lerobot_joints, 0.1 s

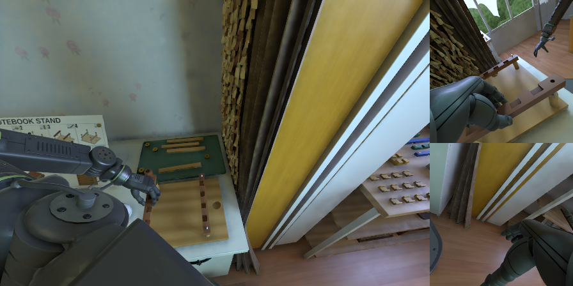R joints -25 38 -33 86 -10 -17 42, 222 -260 532, -9 -3 -100, 95 29 -10, 81, tips 13 -10 103, 18 89 104, 3 90 105, -11 90 102, -24 88 86. L joints 49 115 -100 122 146 -33 -87, 204 383 852, -17 -18 -97, -70 72 -1, 18, tips 12 -25 106, 18 -55 107, 3 -56 107, -8 -34 55, -18 -33 50. Torso joints 720. Base. Head 35 45. Camera 117 48 1393, 58 41 -70, 58 -81 0
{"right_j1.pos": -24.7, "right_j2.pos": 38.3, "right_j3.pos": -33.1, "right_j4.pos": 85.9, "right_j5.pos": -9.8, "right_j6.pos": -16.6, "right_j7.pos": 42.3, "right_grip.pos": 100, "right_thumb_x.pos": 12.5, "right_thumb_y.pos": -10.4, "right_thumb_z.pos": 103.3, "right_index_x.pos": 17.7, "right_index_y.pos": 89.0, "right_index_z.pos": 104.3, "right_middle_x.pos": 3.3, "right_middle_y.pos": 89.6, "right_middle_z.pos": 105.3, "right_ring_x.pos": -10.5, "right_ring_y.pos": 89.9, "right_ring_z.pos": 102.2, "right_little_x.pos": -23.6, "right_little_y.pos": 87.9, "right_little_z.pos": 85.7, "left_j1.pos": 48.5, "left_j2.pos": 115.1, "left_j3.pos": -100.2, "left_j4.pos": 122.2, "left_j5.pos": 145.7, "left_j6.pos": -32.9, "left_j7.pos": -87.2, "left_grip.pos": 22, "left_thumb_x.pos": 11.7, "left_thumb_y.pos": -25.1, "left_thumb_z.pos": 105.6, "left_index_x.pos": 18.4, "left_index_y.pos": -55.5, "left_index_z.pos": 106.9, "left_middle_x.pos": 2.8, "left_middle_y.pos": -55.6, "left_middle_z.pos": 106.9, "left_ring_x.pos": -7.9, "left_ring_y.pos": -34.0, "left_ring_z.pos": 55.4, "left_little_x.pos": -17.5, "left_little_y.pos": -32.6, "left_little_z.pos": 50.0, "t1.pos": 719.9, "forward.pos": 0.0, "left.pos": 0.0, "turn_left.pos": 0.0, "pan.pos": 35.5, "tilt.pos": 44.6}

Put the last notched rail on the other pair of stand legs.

{"right_j1.pos": -24.7, "right_j2.pos": 38.3, "right_j3.pos": -33.1, "right_j4.pos": 85.9, "right_j5.pos": -9.8, "right_j6.pos": -16.6, "right_j7.pos": 42.3, "right_grip.pos": 100, "right_thumb_x.pos": 12.5, "right_thumb_y.pos": -10.3, "right_thumb_z.pos": 103.3, "right_index_x.pos": 17.8, "right_index_y.pos": 89.0, "right_index_z.pos": 104.3, "right_middle_x.pos": 3.3, "right_middle_y.pos": 89.6, "right_middle_z.pos": 105.3, "right_ring_x.pos": -10.6, "right_ring_y.pos": 89.9, "right_ring_z.pos": 102.2, "right_little_x.pos": -23.6, "right_little_y.pos": 87.8, "right_little_z.pos": 85.8, "left_j1.pos": 48.8, "left_j2.pos": 114.2, "left_j3.pos": -101.0, "left_j4.pos": 121.6, "left_j5.pos": 145.8, "left_j6.pos": -32.2, "left_j7.pos": -87.7, "left_grip.pos": 4, "left_thumb_x.pos": 12.1, "left_thumb_y.pos": -35.2, "left_thumb_z.pos": 102.9, "left_index_x.pos": 18.0, "left_index_y.pos": -51.4, "left_index_z.pos": 105.4, "left_middle_x.pos": 3.1, "left_middle_y.pos": -50.6, "left_middle_z.pos": 105.3, "left_ring_x.pos": -7.9, "left_ring_y.pos": -33.9, "left_ring_z.pos": 55.4, "left_little_x.pos": -18.2, "left_little_y.pos": -32.7, "left_little_z.pos": 49.3, "t1.pos": 719.9, "forward.pos": 0.0, "left.pos": -0.1, "turn_left.pos": 0.0, "pan.pos": 35.3, "tilt.pos": 44.6}
